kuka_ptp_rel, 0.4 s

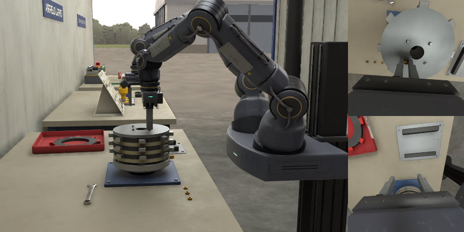R joints 9 26 4 90 -24 64 -85, 490 -298 1041, 0 0 -100, -100 0 0, 62. L joints -14 48 26 88 -40 66 -122, 461 -21 1003, 1 0 -100, 1 -100 0, 12. Torso joints 571. Base. Camera 516 1374 1289, -10 -98 -18, -100 10 0

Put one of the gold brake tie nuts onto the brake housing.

R: PTP_REL {A1 0.00, A2 -0.04, A3 0.00, A4 0.05, A5 0.00, A6 -0.02, A7 0.00}
L: PTP_REL {A1 0.00, A2 -0.03, A3 0.00, A4 0.05, A5 0.01, A6 -0.03, A7 0.02}
L: GRIP(27.4)
